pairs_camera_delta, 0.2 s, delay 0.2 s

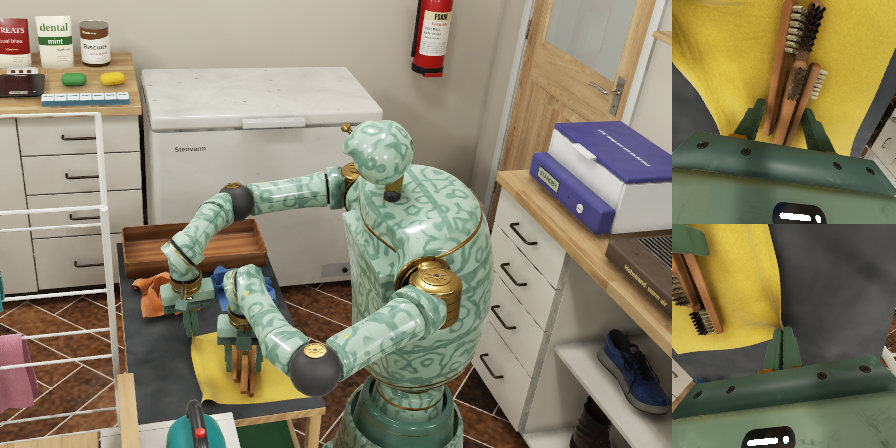R -323 237 1734, -1 85 53, -96 15 -25, 2. L -199 305 1670, -7 86 50, 99 2 10, 52. Base. Camera 1132, 8 -86 -50

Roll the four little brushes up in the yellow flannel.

R: position x=+0 y=+0 z=+0 grip=+1 | L: position x=+0 y=+0 z=+1 rotation rx=+0.0 ry=-0.1 rz=+0.1 grip=-6 | base forward=+0 left=+0 turn_left=+0.0
